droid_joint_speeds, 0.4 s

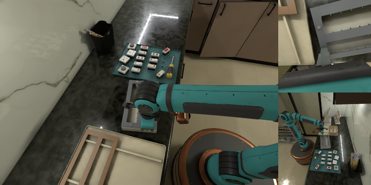R joints 13 -12 120 0 72 168, 510 -106 65, 0 0 -100, -2 -100 0, 0. Base. Camera 513 157 692, 6 -57 -82, -100 -6 -3

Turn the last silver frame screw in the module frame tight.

[0.00, -0.02, -0.05, 0.00, 0.07, 0.01, 0.80, 0.000, 0.000, 0.000]
